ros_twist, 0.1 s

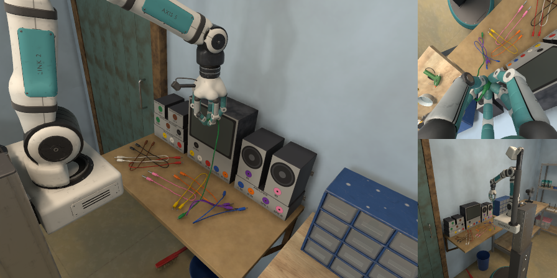R 468 -125 430, 3 -1 -100, 100 -6 4, 9, tips 0 -11 146, 17 -6 145, 7 10 146, -7 12 145, -13 -5 145. Base. Camera -96 -623 853, 63 55 -55, 69 -72 7

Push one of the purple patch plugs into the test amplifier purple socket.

twist: {linear: {x: 0.007, y: -0.024, z: 0.148}, angular: {x: -0.12, y: -0.13, z: -0.29}}
gripper: {position: 0.009}
thumb: {thumb_x: 0.000, thumb_y: 0.000, thumb_z: 0.000}
index: {index_x: 0.000, index_y: 0.000, index_z: 0.000}
middle: {middle_x: 0.000, middle_y: 0.000, middle_z: 0.000}
ring: {ring_x: 0.000, ring_y: 0.000, ring_z: 0.000}
little: {little_x: 0.000, little_y: 0.000, little_z: 0.000}
cmd_vel: {linear: {x: 0.000, y: 0.000}, angular: {z: 0.00}}
